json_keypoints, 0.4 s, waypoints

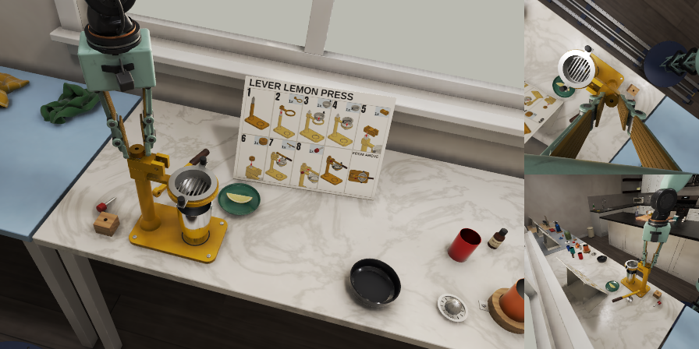R 450 -397 285, 0 -1 -100, -46 89 -1, 31. Base. Camera -138 -768 879, 70 11 -71, 23 -97 8
{"arm": {"points": [449.7, -395.2, 404.7, 462.2, -419.4, 285.0, 438.5, -373.9, 284.4]}, "base": [0.0, 0.0, 0.000]}

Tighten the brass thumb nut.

{"arm": {"points": [450.9, -396.0, 405.0, 456.8, -405.3, 285.1, 445.0, -387.5, 285.0]}}
